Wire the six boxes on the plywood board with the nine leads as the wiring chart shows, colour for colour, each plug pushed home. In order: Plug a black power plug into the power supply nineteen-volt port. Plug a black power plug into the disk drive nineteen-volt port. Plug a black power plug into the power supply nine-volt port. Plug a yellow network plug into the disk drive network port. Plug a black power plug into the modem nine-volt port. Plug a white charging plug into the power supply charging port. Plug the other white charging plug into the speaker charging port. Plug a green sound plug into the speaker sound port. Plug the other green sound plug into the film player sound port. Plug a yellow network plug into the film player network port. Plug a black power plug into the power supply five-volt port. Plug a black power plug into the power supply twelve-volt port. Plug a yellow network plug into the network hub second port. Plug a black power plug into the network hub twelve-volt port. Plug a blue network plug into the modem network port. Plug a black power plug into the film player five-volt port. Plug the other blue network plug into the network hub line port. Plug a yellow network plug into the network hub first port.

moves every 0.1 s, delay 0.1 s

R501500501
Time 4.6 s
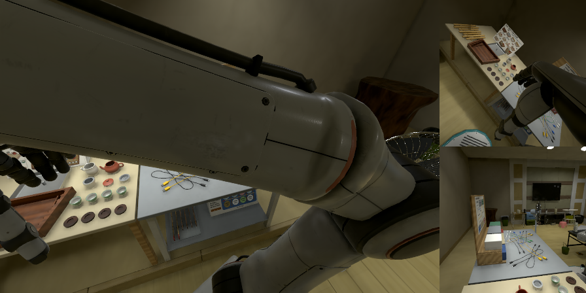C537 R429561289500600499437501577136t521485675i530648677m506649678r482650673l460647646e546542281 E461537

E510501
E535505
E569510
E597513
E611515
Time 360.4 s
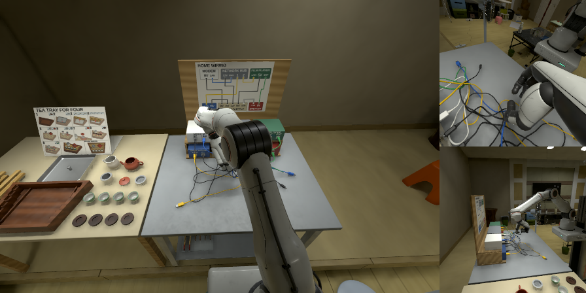C542 R524668399527595514540502408008t525545655i525588657m509561605r486557594l469555585e519569328 E498542

R534506496500518500500
R536505496500519500500
R536505496500519500500
R536505497500518500500
R536506496499518500500
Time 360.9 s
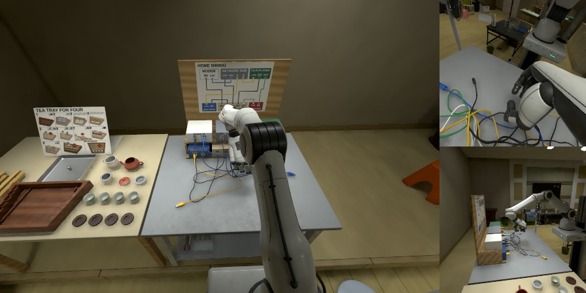C542 R543671397531595504506502400008t525545655i525588657m509561605r486557594l469555585e530572333 E498542

R536506496499518500500
R536505496500518500500
R536505496500519500500
R536507496500519500500
R534509496500518500500
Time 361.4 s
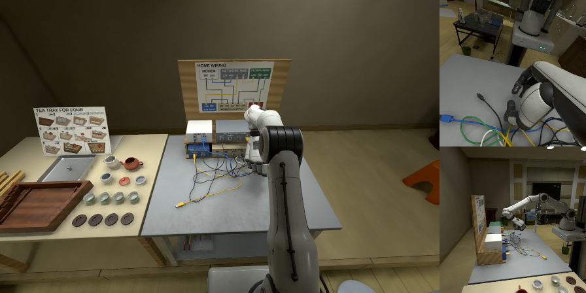C542 R562675395529595491470500405008t525545655i525588657m509561605r486557594l469555585e544579337 E498542

R533514497500518500500
R529519497500518500500
R520523498500516500500
R511523498500514500500
R505516499501508500500
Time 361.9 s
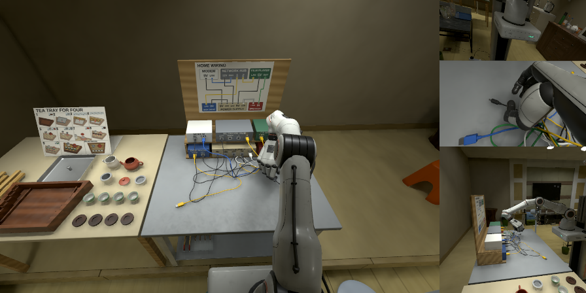C542 R575685394525595481441499419008t525545655i525588657m509561605r486557594l469555585e556590341 E498542

hold
hold
hold
hold
hold
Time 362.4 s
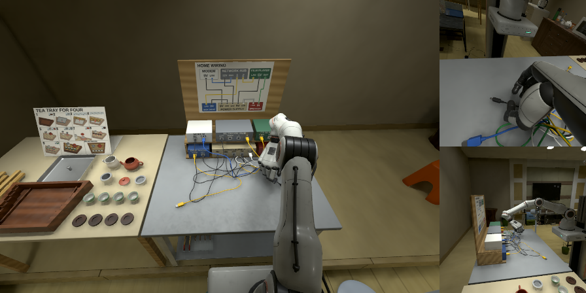C542 R575687394524595481440500420008t525545655i525588657m509561605r486557594l469555585e557590341 E498542

hold
R499500499
hold
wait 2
R506503495500501500500
R512509491500503500500
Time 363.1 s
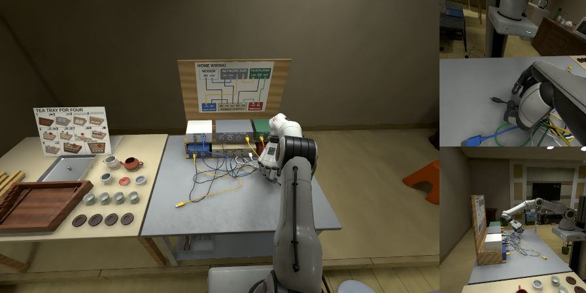C542 R575687394524595481440500420008t525545655i525588657m509561605r486557594l469555585e556590341 E498542

R515513490500503500500
R514514491500503500500
R511515493
R506515495501501500500
R502512497
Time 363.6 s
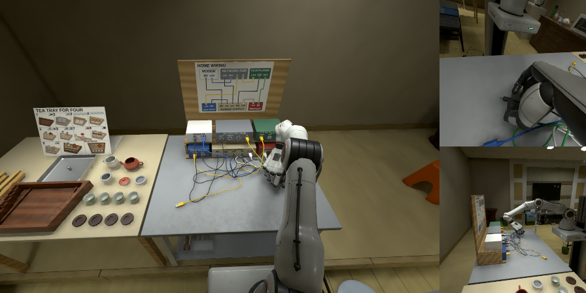C542 R582695390523595480436500423008t525545655i525588657m509561605r486557594l469555585e561592341 E498542

R501508498
R500504500500500500500
hold
R500499499
Rt500505500i500497500
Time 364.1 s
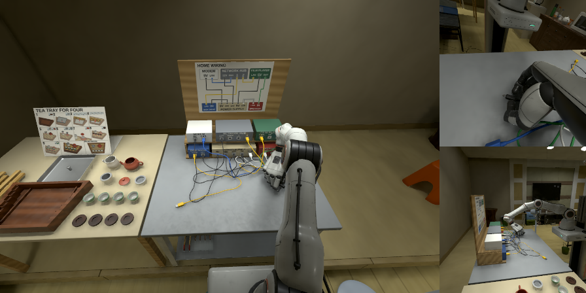C542 R582698390524595480435500424008t525545655i525588657m509561605r486557594l469555585e561594341 E498542

R500499499t500507500i500495500
Ri500495500
Ri501494500
Rt500502500i501494500
Rt500499499i500498499
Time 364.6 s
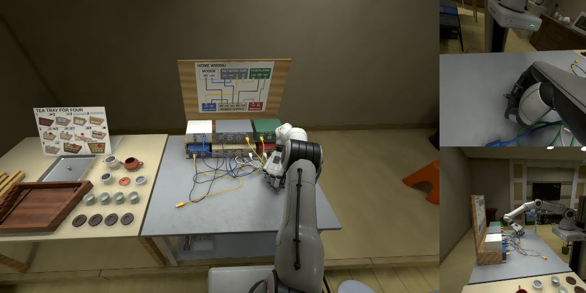C542 R582698390524595480435500424000t525552655i526582658m509561605r486557594l469555585e561594341 E498542

Rt500503497i500495497m500500498r500501498l501500498
Rt500506497i501494497m500499495r500500496l501501496
Ri501494497r500500496
Rm500500495r500500496l501501496
Rm500500495r500500496l501501497
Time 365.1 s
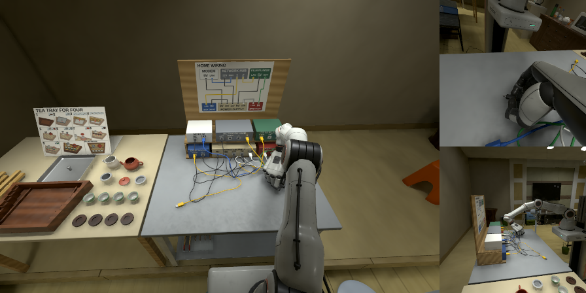C542 R582698390524595480435500424000t524552654i526580657m509561600r486557589l470557581e561594341 E498542

Rr500500496l501501497
Rm500500496r500501496l500501497
R500498499t501507497i501494497m500500496r500501496l500501497
R500493499t501508497i501493497m500500496r499501496l500501497
R500487499m500501496r499501496l500501497
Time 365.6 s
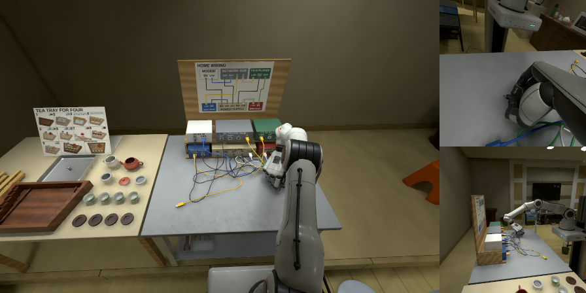C542 R582697389524595480436500424000t524552654i526580657m509561593r486558583l470558575e561593341 E498542

R499479500500496500500l500501497
R499474500500492500500m500502498r500502498
R497470502500487500500
R496468505500483500500
R494468509499481499500m500501499r499502499
